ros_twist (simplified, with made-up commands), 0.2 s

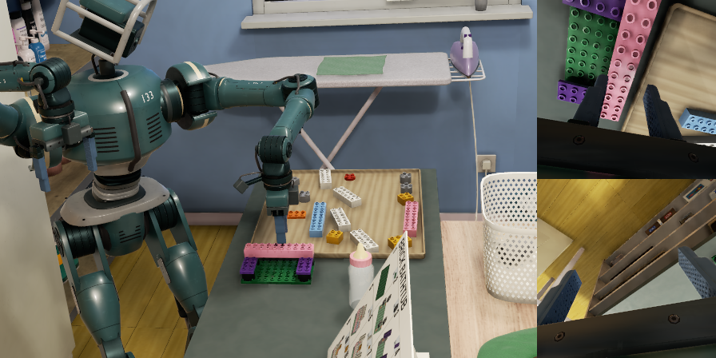R 433 -250 326, 1 0 -100, -35 94 -1, 110. L 524 187 85, 0 2 -100, -81 59 1, 41. Base. Camera 1961 -648 945, -80 45 -40, 52 85 -7

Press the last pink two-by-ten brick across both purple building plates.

right_twist: {linear: {x: 0.000, y: 0.000, z: 0.000}, angular: {x: 0.00, y: 0.00, z: 0.00}}
right_gripper: {position: 0.110}
left_twist: {linear: {x: 0.017, y: 0.216, z: 0.035}, angular: {x: -0.03, y: 0.02, z: 0.92}}
left_gripper: {position: 0.050}
cmd_vel: {linear: {x: 0.000, y: 0.000}, angular: {z: 0.00}}
